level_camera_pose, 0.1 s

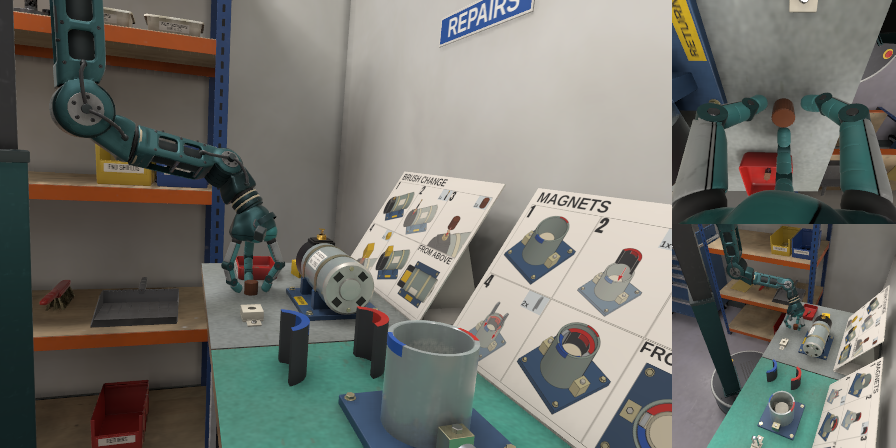R -157 273 920, 0 100 0, -98 0 21, 46, tips 0 -31 153, 27 16 152, -27 16 152. Base. Camera 296, 1 15 99, 100 -7 0
R461568480500600500402500521046t500500500i500500500m500500500 B500500500

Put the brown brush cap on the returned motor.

R461568480500600500402500521041t500506500i497498501m504498500
